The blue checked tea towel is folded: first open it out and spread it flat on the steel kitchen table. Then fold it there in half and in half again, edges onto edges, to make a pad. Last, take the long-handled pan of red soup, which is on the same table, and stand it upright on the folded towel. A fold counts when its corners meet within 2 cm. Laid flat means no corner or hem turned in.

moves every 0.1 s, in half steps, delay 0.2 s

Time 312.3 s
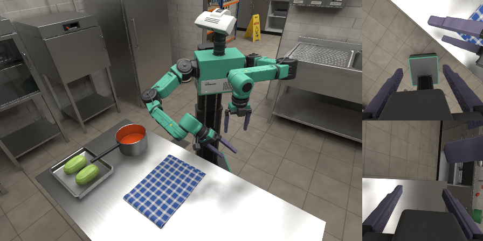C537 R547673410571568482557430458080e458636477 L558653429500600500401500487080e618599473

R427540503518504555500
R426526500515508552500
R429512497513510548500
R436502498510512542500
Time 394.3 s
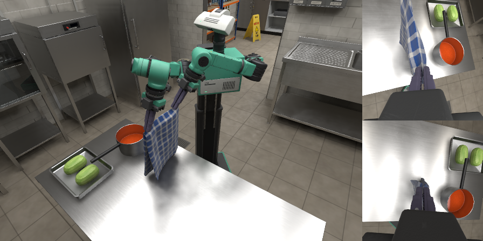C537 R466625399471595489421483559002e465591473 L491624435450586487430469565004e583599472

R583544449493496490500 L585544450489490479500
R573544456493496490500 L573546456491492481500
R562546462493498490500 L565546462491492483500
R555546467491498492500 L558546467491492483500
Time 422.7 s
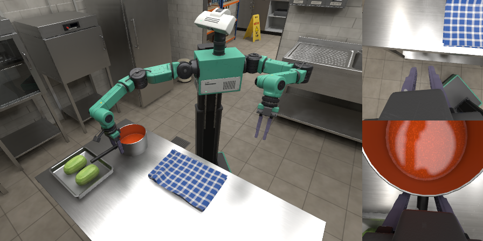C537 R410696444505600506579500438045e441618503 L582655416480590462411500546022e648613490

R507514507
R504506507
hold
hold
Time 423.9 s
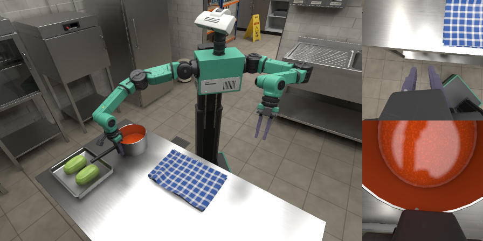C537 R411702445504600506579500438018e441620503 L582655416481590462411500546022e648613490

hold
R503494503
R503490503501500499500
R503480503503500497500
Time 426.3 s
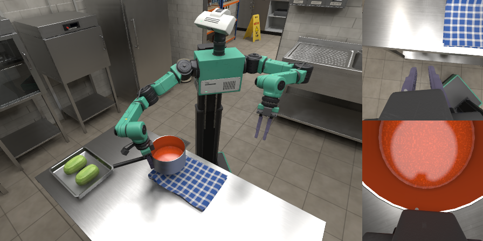C537 R461689410512599505538500407018e454633481 L582655416481591462411500546022e648613490

R571500465501516496500
R561506472501514496500
R547514481500510494500
R525520493500504494500
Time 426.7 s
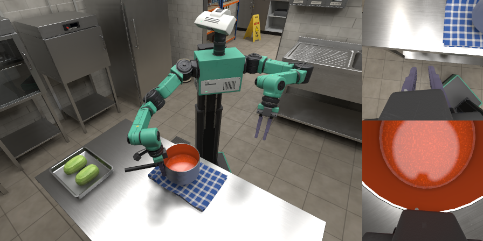C537 R476692401512599504524501403018e462634473 L582655416481591462411500546022e648613490

R509522503500500497500
R502518507499500499500
R502512507499500499500
R503506506500500500500
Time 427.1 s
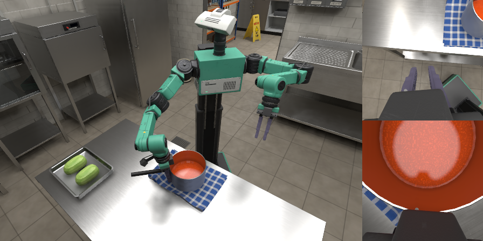C537 R480697398511599503521501402018e467636469 L582655416481591462411500546022e648613490

R504502507500500500500
R503498506
R502498504499500501500
R502498504
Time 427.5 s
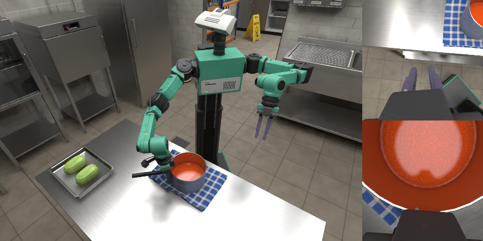C537 R480701398510600502520500402018e468637470 L582655416481590462411500546022e648613490

hold
R502498504500498503500
hold
hold
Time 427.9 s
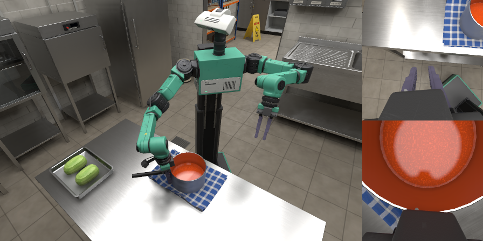C537 R480701398510599502520500402018e468638470 L582655416481591462411500546022e648613490

R502490504500500500500
hold
hold
hold
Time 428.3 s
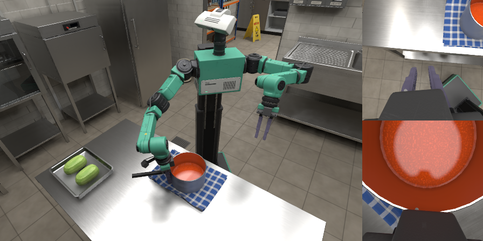C537 R480701398510600502520500402018e468637470 L582655416481591462411500546022e648613490

R502490504
hold
hold
hold
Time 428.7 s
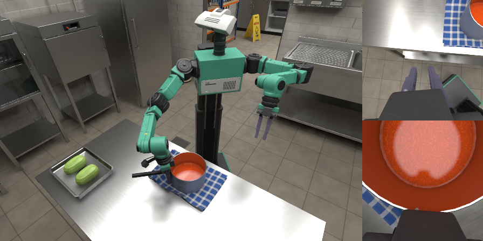C537 R480701398509600502521500402018e468637470 L582655416481591462411500546022e648613490

R502490504500500500527
R502498504
hold
hold
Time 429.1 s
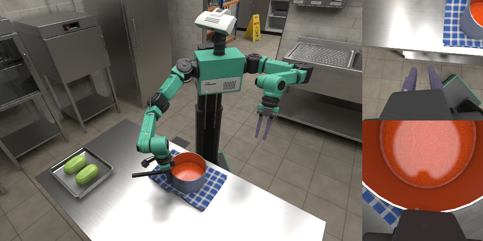C537 R480701398509600502521500402023e468637470 L582655416481591462411500546022e648613490

hold
R500498503
R496494502
R490482502499500501500
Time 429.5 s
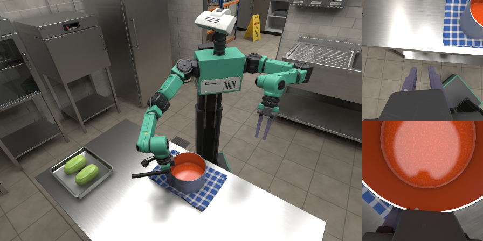C537 R480701399509600502521500402045e468637470 L582655416480590462411500546022e648613490

R487466502
R487442502
R492416500500500503500
R496400502499500504500
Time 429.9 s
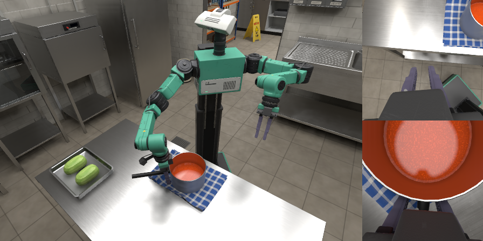C537 R478696398509600502521500402045e467636470 L582655416480590462411500546022e648613490

R497396503499500504500
R499396504502500504500
R500398503502500504500
R500414503499500504500
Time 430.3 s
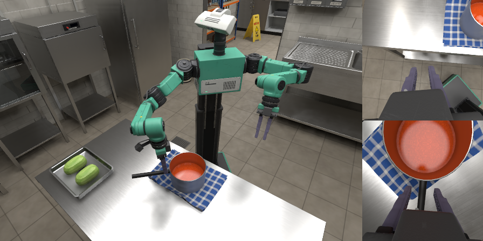C537 R476675398506600501521500402045e464629469 L582655416480590462411500546022e648613490

R500438503
R500464503
R500486503
hold
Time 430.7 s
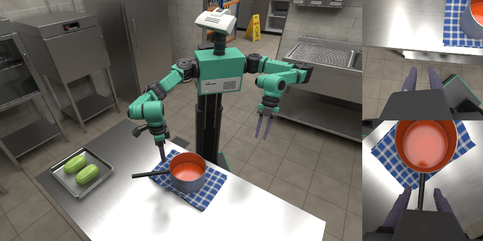C537 R476658398504600500521500402045e466621467 L582655416480590462411500546022e648613490

hold
hold
hold
hold
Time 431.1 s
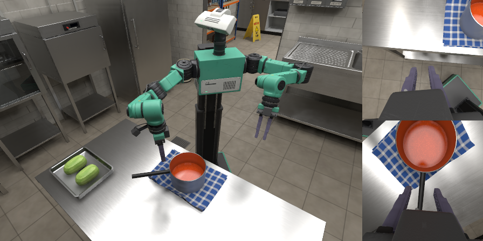C537 R476658398504600501521500402045e466620466 L582655416480590462411500546022e648613490

hold
hold
hold
hold
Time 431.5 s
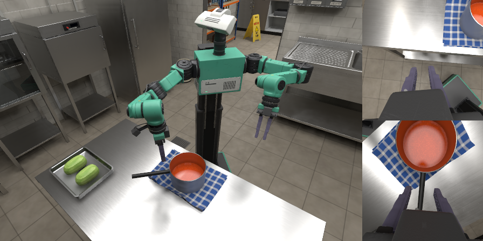C537 R476658398504600501521500402045e466620466 L582655416480590462411500546022e648613490

hold
hold
hold
hold
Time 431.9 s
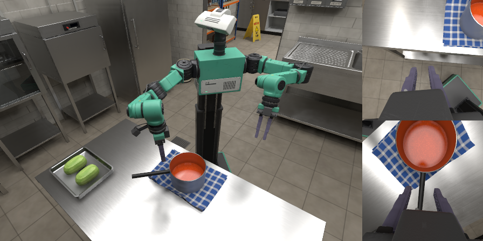C537 R476658398504600501521500402045e466620466 L582655416480590462411500546022e648613490

hold
hold
hold
hold
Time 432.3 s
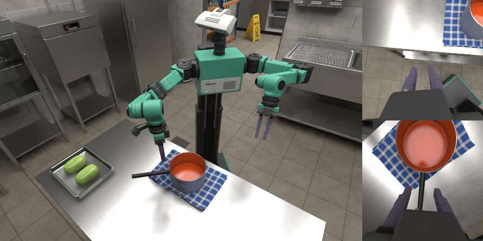C537 R476658398504600501521500402045e466620466 L582655416480590462411500546022e648613490

done
